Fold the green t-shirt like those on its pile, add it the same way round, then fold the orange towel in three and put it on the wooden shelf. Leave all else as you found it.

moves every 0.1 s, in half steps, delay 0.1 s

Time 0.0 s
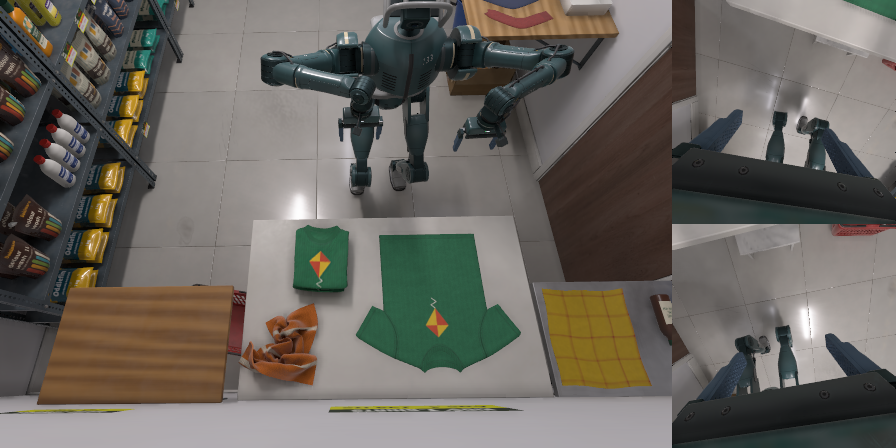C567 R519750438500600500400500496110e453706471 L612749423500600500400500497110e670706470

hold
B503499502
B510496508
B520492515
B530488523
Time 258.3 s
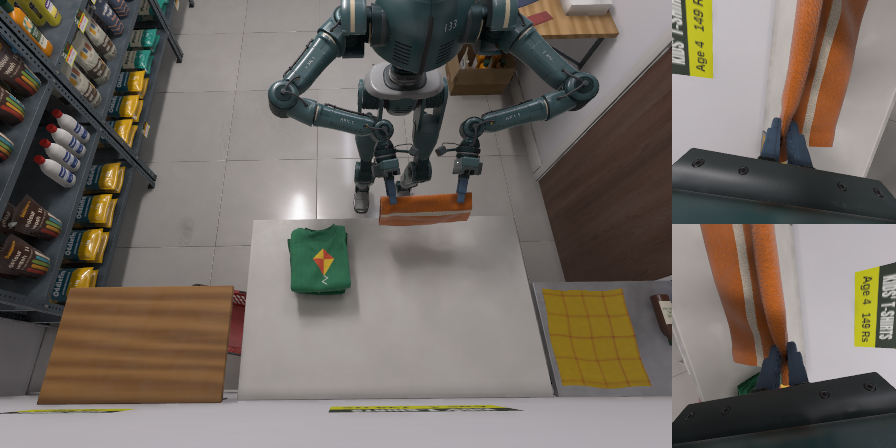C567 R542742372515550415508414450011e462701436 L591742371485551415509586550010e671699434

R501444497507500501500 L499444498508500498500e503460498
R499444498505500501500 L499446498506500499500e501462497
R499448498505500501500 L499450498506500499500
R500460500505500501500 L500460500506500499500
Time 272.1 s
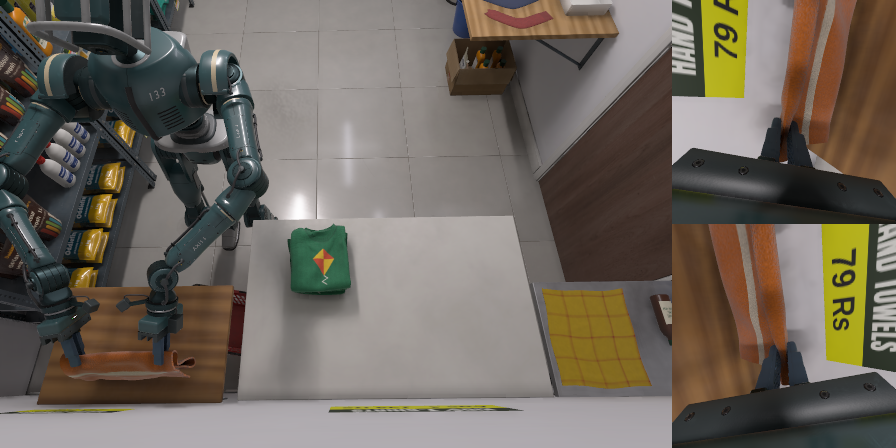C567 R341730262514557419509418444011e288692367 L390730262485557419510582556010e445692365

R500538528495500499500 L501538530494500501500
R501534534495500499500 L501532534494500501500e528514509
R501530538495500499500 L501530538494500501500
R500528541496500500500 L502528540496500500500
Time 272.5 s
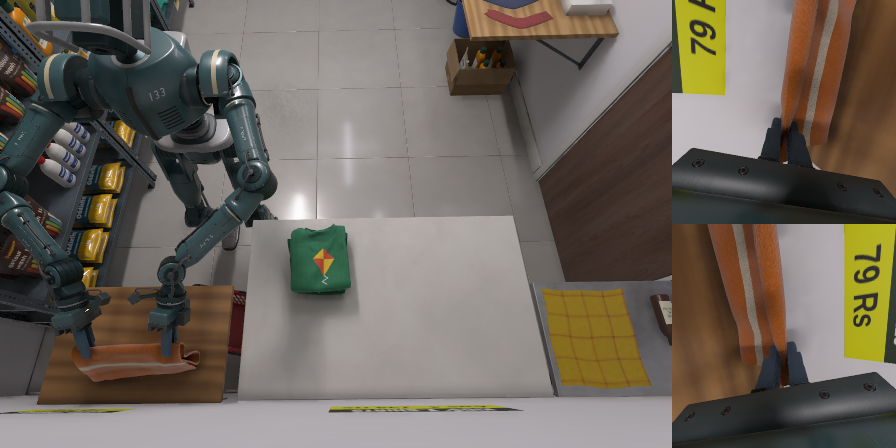C567 R340739268515553417509415447011e283698369 L390739268485553417510585552010e450696367

R500526541494500501500 L502528540496500500500
R502528540493500499500 L501528538494500501500
R501530538495500499500e480520514 L501528538494500501500
R500526537495500499500 L501526538494500501500
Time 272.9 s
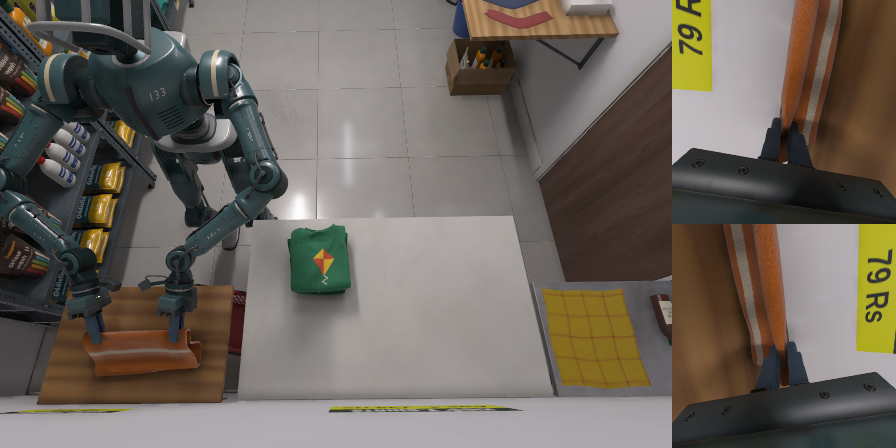C567 R341745277515549414509413451011e277703373 L390745277484550415509587549010e456701369

R501526538493500499500 L499528539494500501500
R500528541493500499500 L501528538494500501500
R499526539495500499500 L501526538494500501500
R501524538495500499500 L502524540494500501500
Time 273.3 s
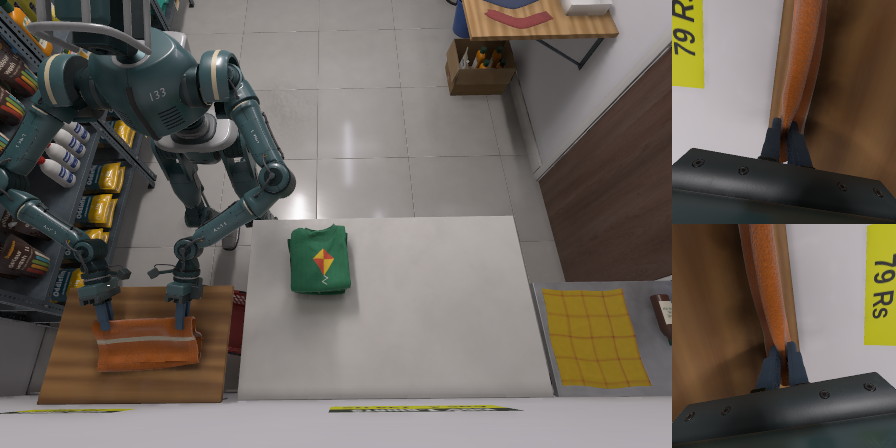C567 R341751286515545412508411456011e273709376 L390751285484545412508589545010e460707373

R502522536495500499500 L500520537494500501500
R502518531496500500500 L502518531
R499514523 L499514523498500501500
R500510516497500499500 L500510516498500501500
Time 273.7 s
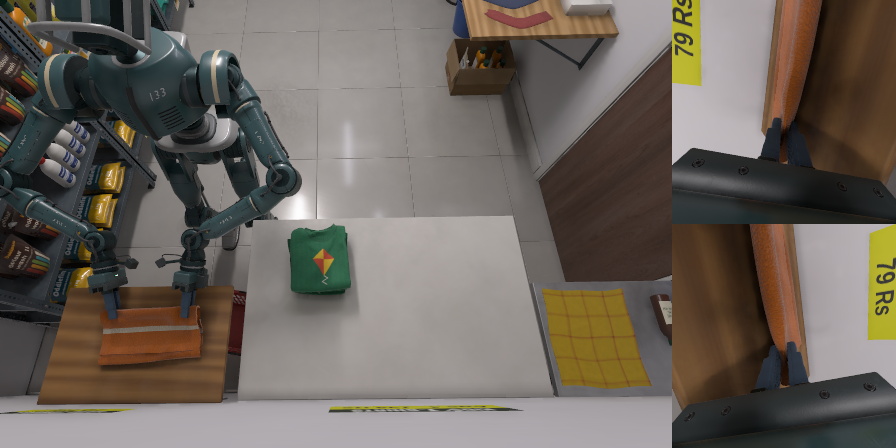C567 R341756294515542410507409459011e270714380 L390756293484542411508591541010e464713376

R500506509 L500504509497500499497
Le499494498
hold
hold
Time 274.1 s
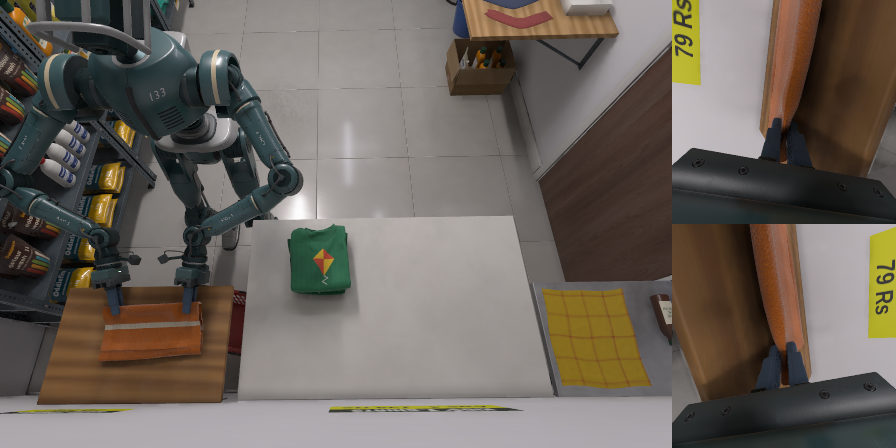C567 R341757296516540410507409460011e269715381 L390757296484541410508591540010e464713377

L500502500
hold
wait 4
L501500502
hold
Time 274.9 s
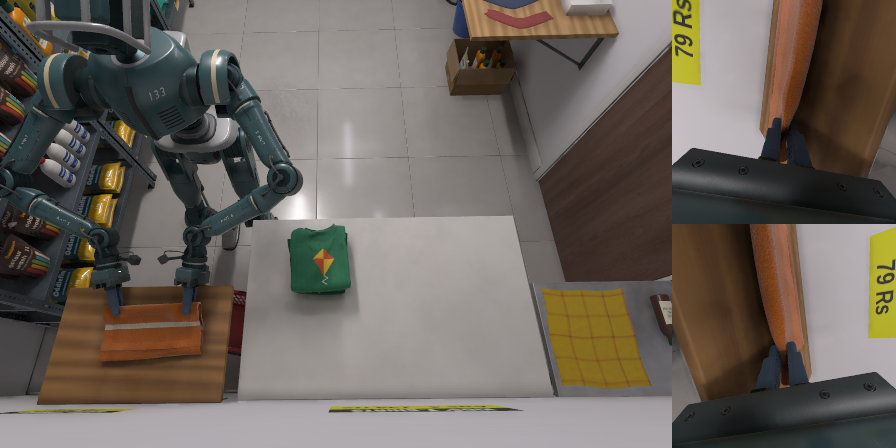C567 R341757296516540410507409460011e269715381 L390757296484541410508591540010e464713377

hold
hold
R500500500500500500521 L500500500500500500522
hold
hold
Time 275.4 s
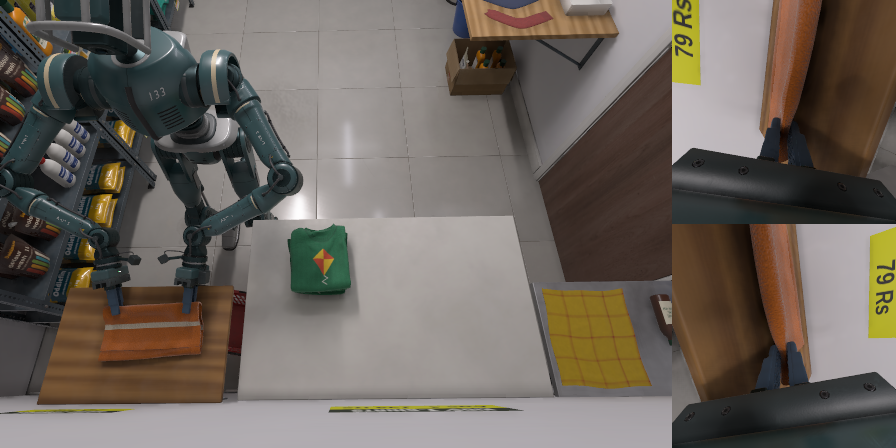C567 R341757296516540410507409460014e269715381 L390757296484541410508591540017e464713377

hold
hold
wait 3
R497500499 L502500499
R493500499 L504500500
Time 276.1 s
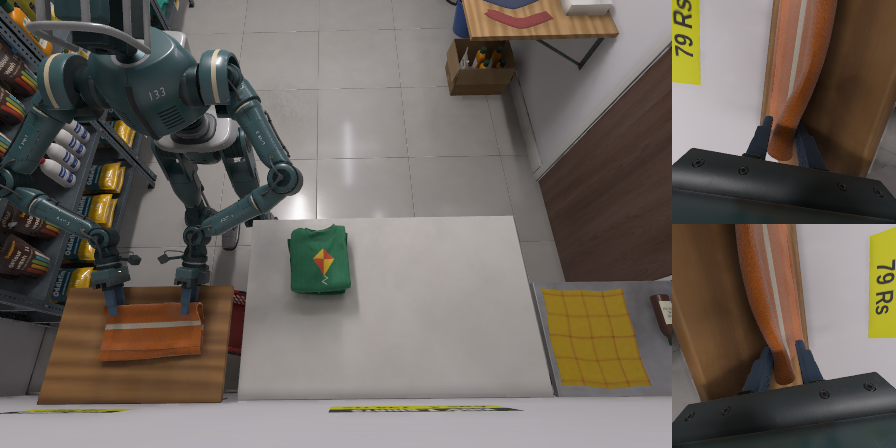C567 R341757296516540410507409460032e269715381 L390757296484541410508591540032e464713377

R489498501 L512498500
R485498502501502502500 L514498501501500502500
R480498502 L517498502
R479500503500500500500 L520500503
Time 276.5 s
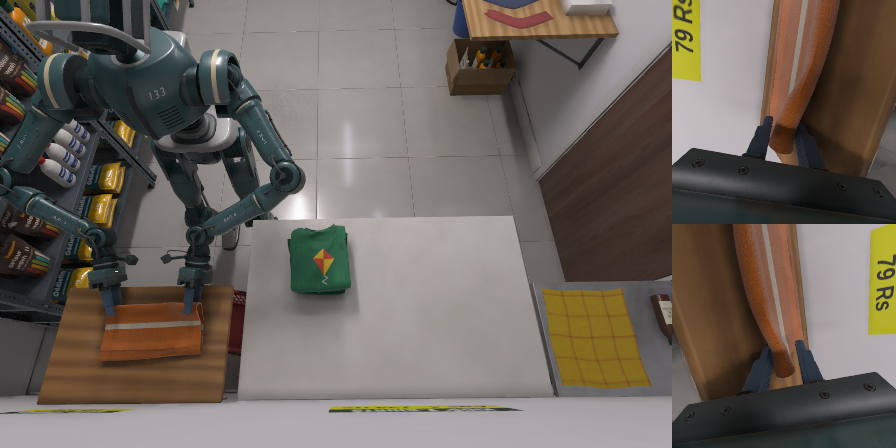C567 R338757296515541410507409460032e268715382 L393757296483541410507591540032e466713378

R477500504 L523500503
R477500504 L524500502
R477500504 L524500502
R475500505 L523500503
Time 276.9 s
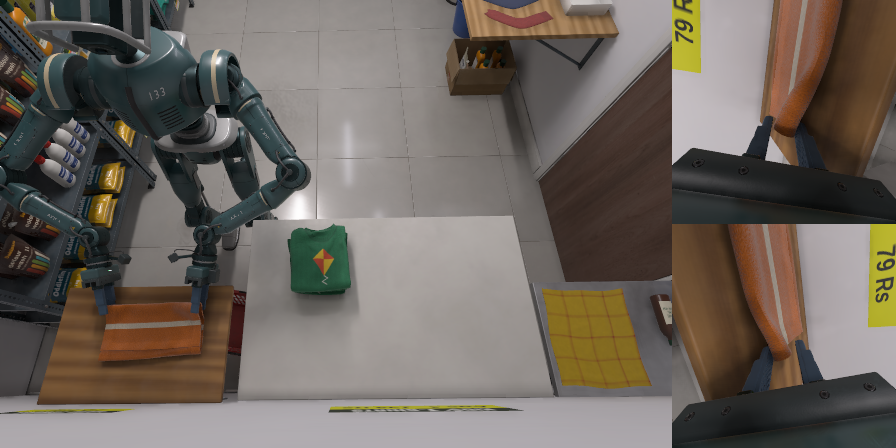C567 R333757297515541410507409460032e264714384 L398757296483541410507591540032e470712380

R475500505 L523500503
R478500506 L524500505
R480500505e486488508 L524500505
R480500505 L519500505
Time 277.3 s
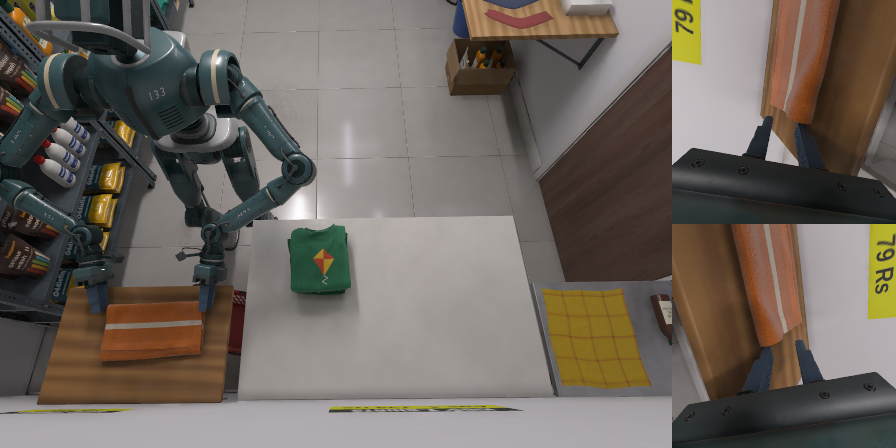C567 R328757298515541410507409460032e260713387 L403757298483541410507591540032e474711383

R484500504 L515500503
R489500504 L513500502
R494500501
L503500501
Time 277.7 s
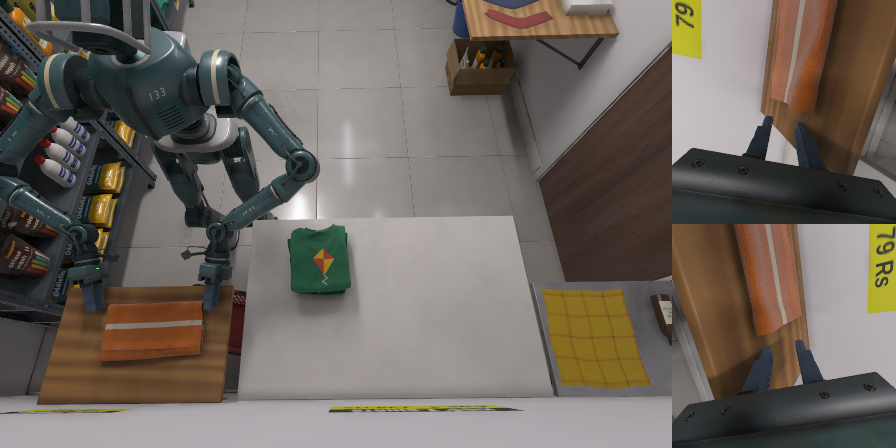C567 R324757299515541410507409460032e258711389 L406757298483541410507591540032e476711385

hold
hold
R500494504 L500494504
R499486510 L500486509
R500476516503500501500 L500476516502500499500
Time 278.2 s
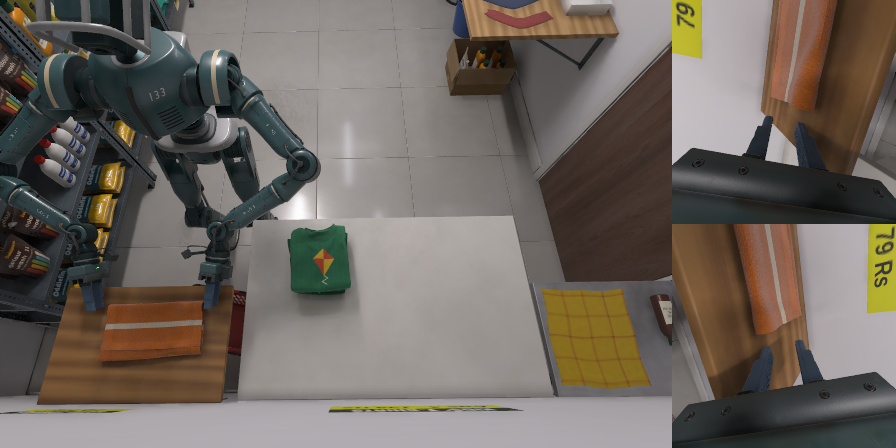C567 R324756299515541410507409460032e257711389 L406756299483541410507591540032e477711385

R500468521 L500468521
R503462526503500501500 L499462526502500499500e514472504
R502460529 L498460529503500498500
R502458531503500501500 L499460531
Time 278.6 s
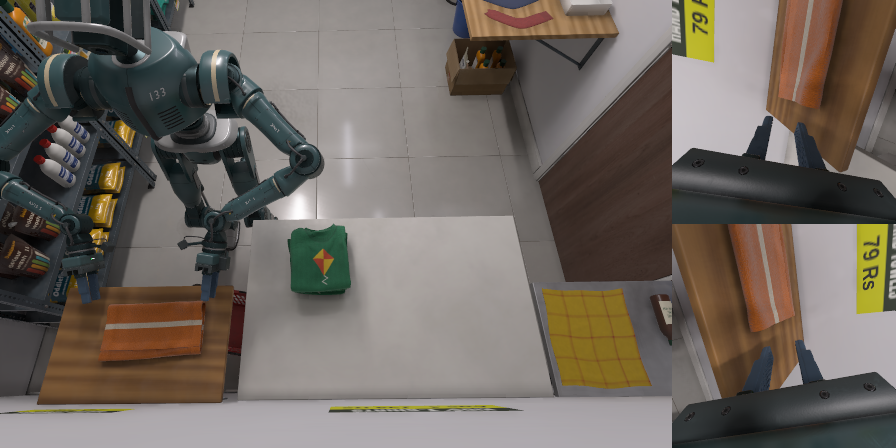C567 R325748305515543411507410458032e255707391 L406748304484542411508591542032e480706386

R502462531504500500500 L499462531504500500500
R504476519 L499478519
L500494504
hold
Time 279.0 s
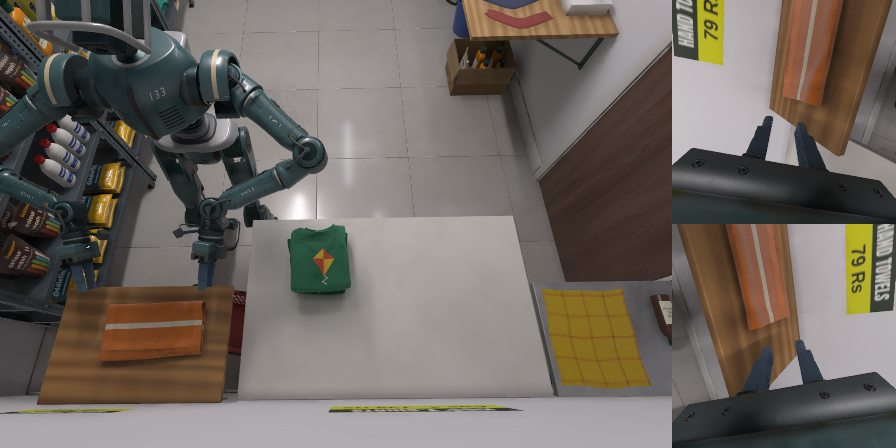C567 R325742310515545412507410456032e252703393 L406742309484545412508590544032e482702388

hold
R502482515503500501540 L498482517502500499540
R503466530505500501540 L497466532504500500540
R505460536505500501540 L497460536506498499540
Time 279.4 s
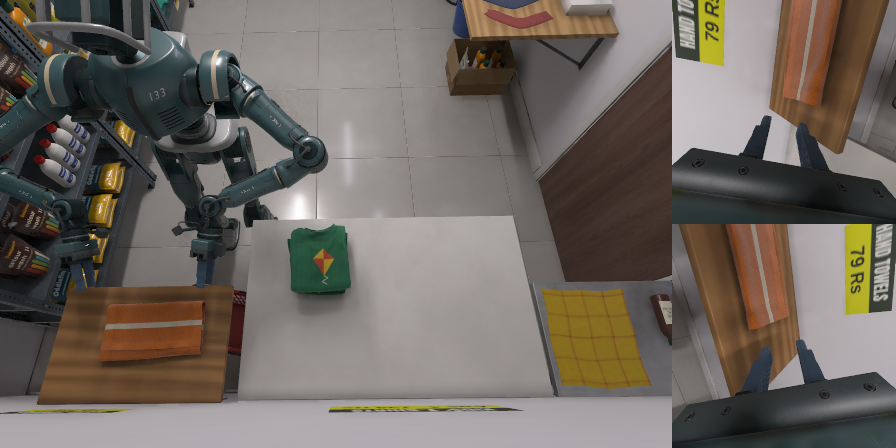C567 R325739312515546412508411455039e251703393 L406740312484546412508589545040e483701388

R505462536507500501540 L497462536506498499540
R506464535507500501540 L495464535506500499540
R507462537505500501540e493470504 L494464538506500499540
R506464538505500501539e494474506 L495464540506500499538
